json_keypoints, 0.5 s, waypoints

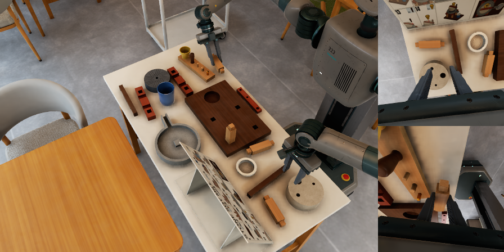R 350 -531 59, 1 51 -86, -99 14 7, 31. L 526 217 177, 0 0 -100, -1 -100 0, 50. Base. Camera 1102 530 1258, -28 -52 -81, -86 51 -4
{"right": {"points": [349.1, -591.6, 162.2, 375.6, -534.3, 56.9, 325.0, -526.9, 60.7]}, "left": {"points": [525.6, 217.1, 297.3, 525.6, 182.1, 177.3, 526.4, 252.4, 177.4]}, "base": [0.0, 0.0, 0.000]}

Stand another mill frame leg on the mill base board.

{"right": {"points": [397.5, -478.7, 233.7, 381.9, -456.4, 116.4, 365.8, -446.1, 122.2]}, "left": {"points": [525.9, 217.5, 297.1, 525.9, 182.5, 177.1, 526.7, 252.7, 177.1]}}
